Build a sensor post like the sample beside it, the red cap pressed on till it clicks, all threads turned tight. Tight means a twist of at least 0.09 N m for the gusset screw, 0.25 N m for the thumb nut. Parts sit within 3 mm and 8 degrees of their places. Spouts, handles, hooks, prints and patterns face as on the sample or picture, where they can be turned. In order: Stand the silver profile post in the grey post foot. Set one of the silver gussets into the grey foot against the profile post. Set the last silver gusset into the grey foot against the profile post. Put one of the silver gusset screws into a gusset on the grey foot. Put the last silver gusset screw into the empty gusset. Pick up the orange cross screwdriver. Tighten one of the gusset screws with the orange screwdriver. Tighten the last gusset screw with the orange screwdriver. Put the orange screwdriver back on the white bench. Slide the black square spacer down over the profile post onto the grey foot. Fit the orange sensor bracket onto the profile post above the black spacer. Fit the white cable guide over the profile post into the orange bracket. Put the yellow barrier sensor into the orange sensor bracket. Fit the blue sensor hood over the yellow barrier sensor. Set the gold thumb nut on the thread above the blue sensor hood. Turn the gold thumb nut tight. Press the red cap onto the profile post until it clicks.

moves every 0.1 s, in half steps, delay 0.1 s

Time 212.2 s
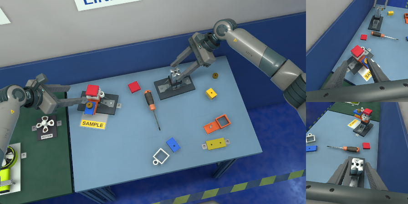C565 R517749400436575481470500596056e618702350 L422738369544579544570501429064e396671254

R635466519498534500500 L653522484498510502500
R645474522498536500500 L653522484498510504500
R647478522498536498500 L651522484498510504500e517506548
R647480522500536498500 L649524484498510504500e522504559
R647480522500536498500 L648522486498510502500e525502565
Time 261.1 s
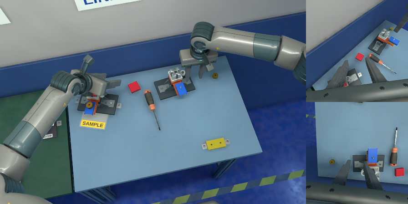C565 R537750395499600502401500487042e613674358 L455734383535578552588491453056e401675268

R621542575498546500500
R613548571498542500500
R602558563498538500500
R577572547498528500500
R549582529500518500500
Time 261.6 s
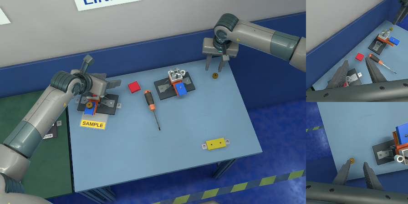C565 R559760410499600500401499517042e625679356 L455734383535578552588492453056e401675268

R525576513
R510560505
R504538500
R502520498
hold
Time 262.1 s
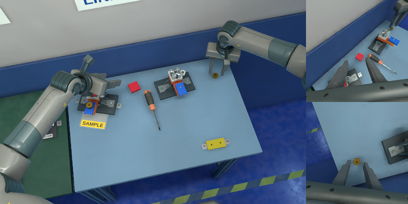C565 R563773413500600500403500522042e624686355 L455734383535578552588491453056e401675268

hold
hold
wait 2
R502512498
R504524498
R504534496
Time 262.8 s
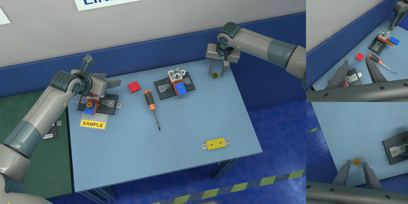C565 R563775413499600500403499522042e624687355 L455734383535578552588492453056e401675268

R504532498
R502522498
hold
hold
hold
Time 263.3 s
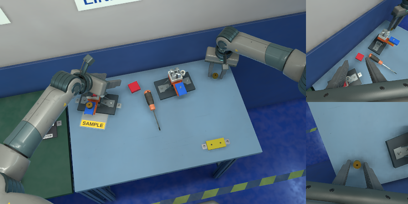C565 R563780413500600500402500522042e623690354 L455734383535578552588491453056e401675268

hold
hold
R502498498500500500477
hold
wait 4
R502484498
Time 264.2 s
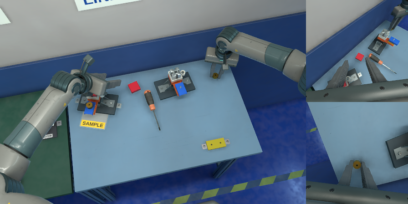C565 R563780413500600500402500522025e622690354 L455734383535578552588491453056e401675268

R500468496
R491442491500504500500
R476424481500508500500
R451414467502518500500
R431414450502524502500
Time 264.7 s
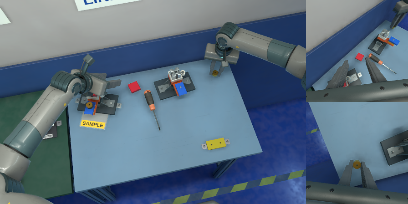C565 R561771411500600500403500525025e624686355 L455734383535578552588491453056e401675268

R414416440502530502500
R406416436502532502500
R405416433502534502500
R405416433502534502500
R405418433504534502500
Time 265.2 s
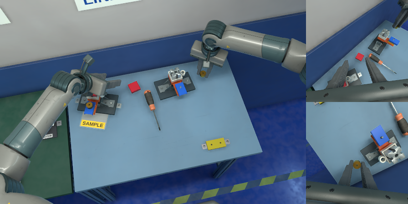C565 R544755400499600503410498544025e620679357 L454734383535578552588491453056e401675268

R406420436504534502500
R408434438504532502500
R416454443502530502500
R438492455502522502500
R465524472
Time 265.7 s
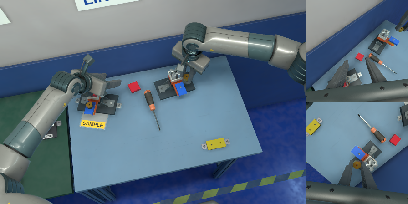C565 R525742388499600505423496563025e608672358 L454734383535578552588491453056e401675268

R485546486500506502500
R499552494
R500540498
R502524498
hold
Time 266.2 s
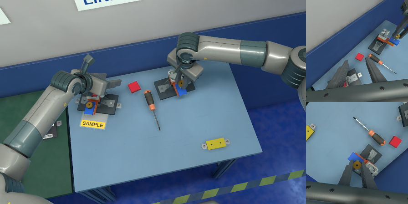C565 R522750386498600505425495566025e604677357 L455734383535578552588492453056e401675268

hold
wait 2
R502500498
R502504498
R502508498500498500500
R502512498
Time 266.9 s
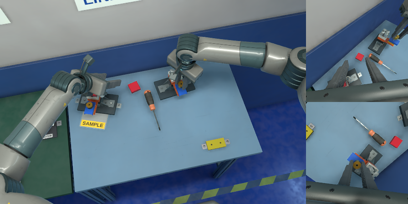C565 R522751386498600505425495566025e604677357 L455734383535578552588491453056e401675268

R502512498
R502512498
R502512498
R502512498
R502512500
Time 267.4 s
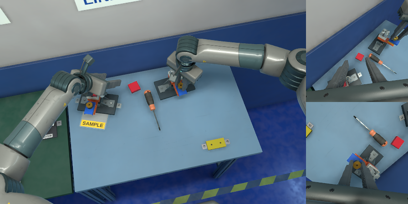C565 R522754386498600505425495566025e604679356 L455734383535578552588491453056e401675268

R502512500
R502498498
hold
hold
hold
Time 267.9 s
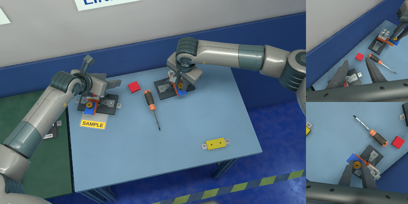C565 R522755386498600506425495566025e604680356 L455733383535578552588492453056e401675268

hold
hold
R502498498500544504500 L518510502502506500540
R502498498497590506500 L537524508504514498540
R502498498497626508500 L565548517506526497540
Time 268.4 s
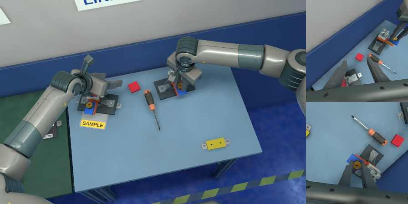C565 R521755386498600505432495573025e604680356 L456734383536578552587492452080e401675268

R502498498497640508500 L586564523508536497513
R502498498497644508500 L600574527510542497500
R502498498497646508500 L604578525510544497500
R502498498497648508500 L606580525511544495500
R502498498497648508500 L606580525513544495500
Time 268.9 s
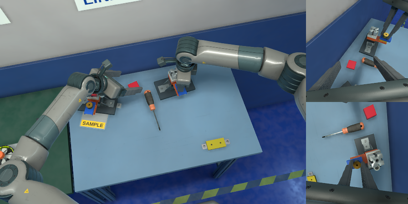C565 R521755386498600505521496598025e604683356 L472748388550574545572493431108e408685277

R502498498497648508500 L606580525513544495500
R502498498497648508500 L606580525513544495500
R502498498497648508500 L606580525513544495500
R502498498497648508500 L602580523511544495500
R504498498497648508500 L583574517510538497500
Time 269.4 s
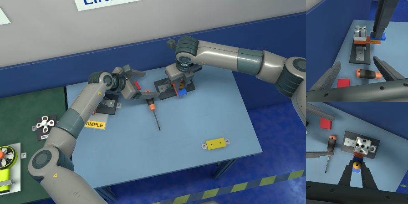C565 R521755386498600505594500534025e603687355 L493764394565569532547497412108e423700290

R504498498497648508500 L559568510508530497500
R502498498497648508500e491538487 L534556504506518499500
R502498498499646508500 L518542500
R502500498497646508500 L508524499
R502500498497640508500 L502512498
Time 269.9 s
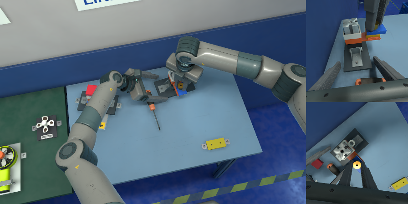C565 R522755386498600505578505438025e603693353 L502777396571566524532500405108e437710298

R502498498497604506500
L500500498
hold
R502498498500508500500
hold
